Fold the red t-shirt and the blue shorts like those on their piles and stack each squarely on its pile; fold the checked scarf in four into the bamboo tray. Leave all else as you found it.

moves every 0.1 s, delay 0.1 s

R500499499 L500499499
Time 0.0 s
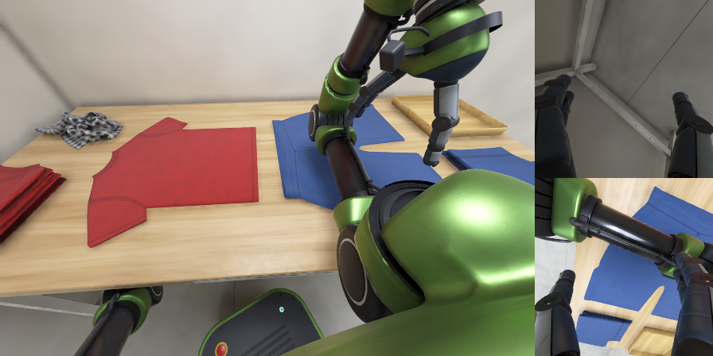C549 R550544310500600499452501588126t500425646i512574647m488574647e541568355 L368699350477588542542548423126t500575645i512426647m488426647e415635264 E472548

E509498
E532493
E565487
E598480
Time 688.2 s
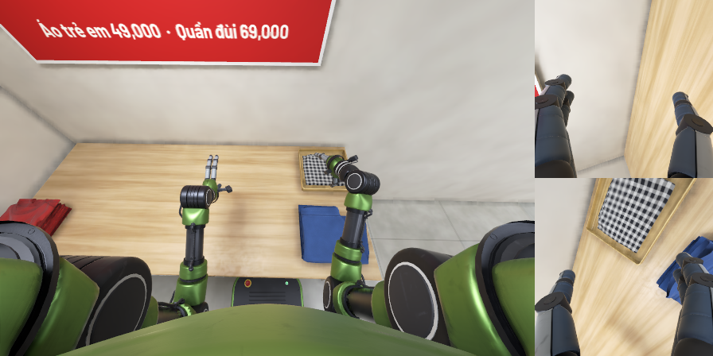C558 R561658356499587550551543426126t500425646i512574646m488574647e558657242 L444658351498534594500594466126t500575646i512426647m488426647e447656227 E500557

B465560500
B465559499
B466558499
B467556500
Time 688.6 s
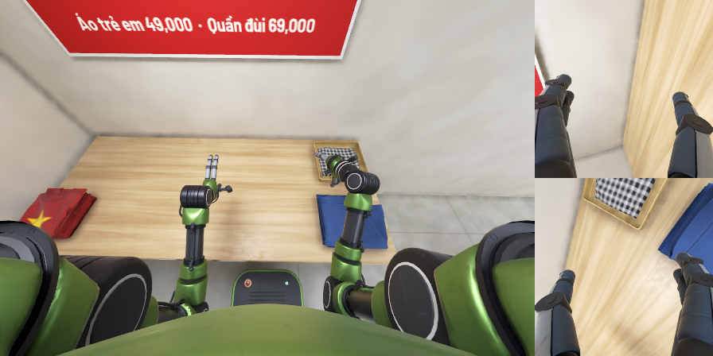C558 R562658356499587550551543426126t500425646i512574646m488574647e559657243 L444659351498534594500594466126t500575646i512426647m488426647e448656227 E500557

B469552500
B472547499
B475542499
R502501500 B478537500
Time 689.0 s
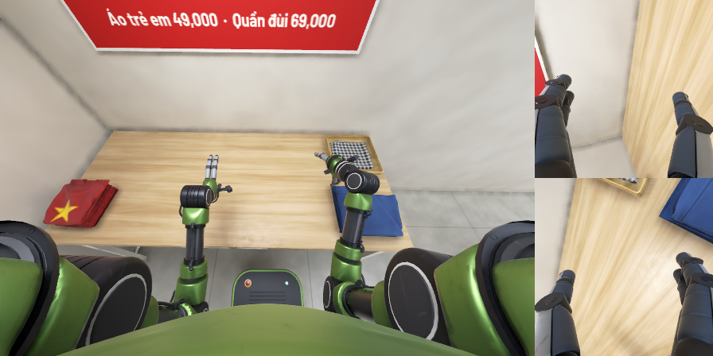C558 R562658357499587550551543426126t500425646i512574646m488574647e558657243 L444658352498534594500594466126t500575646i512426647m488426647e448656227 E500557

B482531500
B487523500
B491515500
B496508500
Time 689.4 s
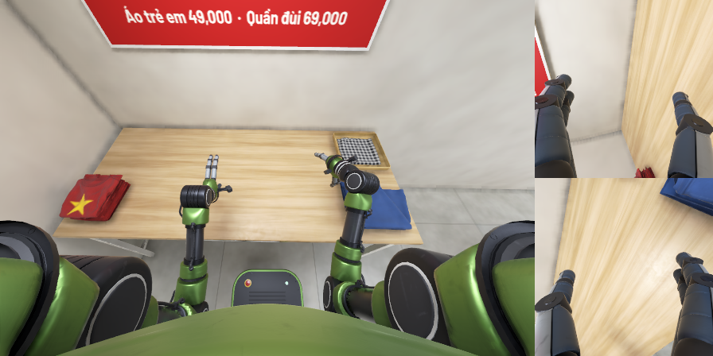C558 R562658357500586550551543426126t500425646i512574646m488574647e557657242 L444658352498534594500594466126t500575646i512426647m488426647e446656227 E500557

hold
hold
hold
hold
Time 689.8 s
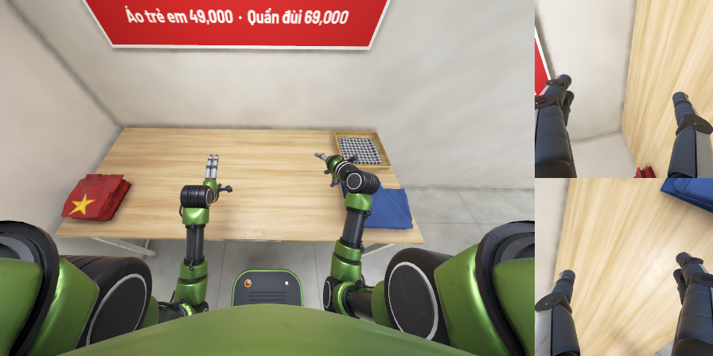C558 R561659356499587550551543426126t500425646i512574646m488574647e555657240 L444659351498534594500594466126t500575646i512426647m488426647e444656225 E500557

hold
hold
hold
hold
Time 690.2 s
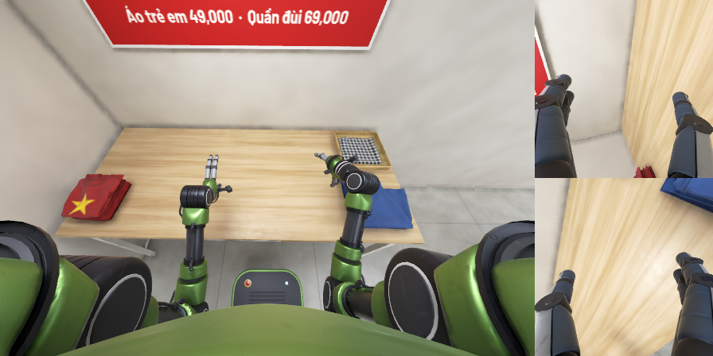C558 R562658356499587550551543426126t500425646i512574646m488574647e555657241 L444658351498534594500594466126t500575646i512426647m488426647e444656225 E500557

hold
hold
hold
hold
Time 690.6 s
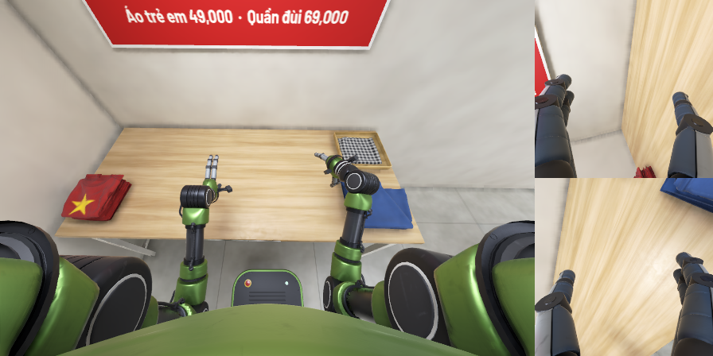C558 R561658356499587550551543426126t500425646i512574646m488574647e555657240 L444658351498534594500594466126t500575646i512426647m488426647e444656225 E500557

hold
hold
hold
hold
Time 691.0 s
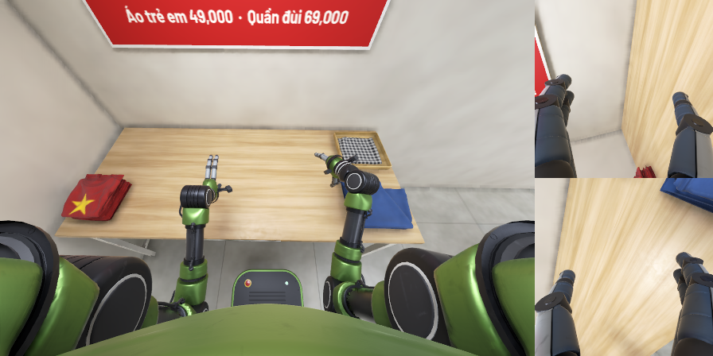C558 R561658356499587550551543426126t500425646i512574646m488574647e555657240 L444658351498534594500594466126t500575646i512426647m488426647e444656225 E500557

hold
hold
hold
hold
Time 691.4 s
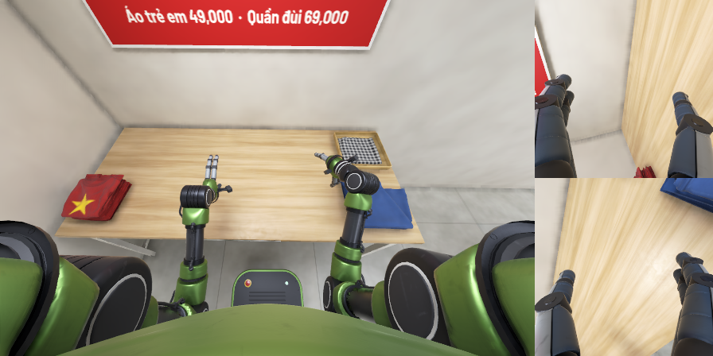C558 R561658356499587550551543426126t500425646i512574646m488574647e555657240 L444658351498534594500594466126t500575646i512426647m488426647e444656225 E500557

done
